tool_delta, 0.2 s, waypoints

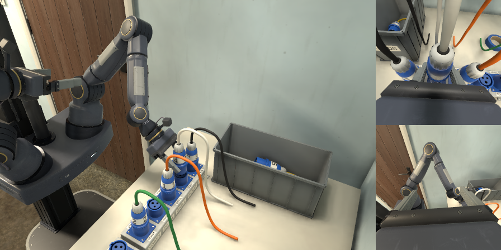R -343 387 716, 48 33 81, 87 -4 -50, 110. L -24 739 740, 66 65 -38, -50 1 -86, 54. Base. Camera 878, 0 61 79, 100 0 0

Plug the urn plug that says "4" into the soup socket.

R500500500 L497500502500500500490 B500500500
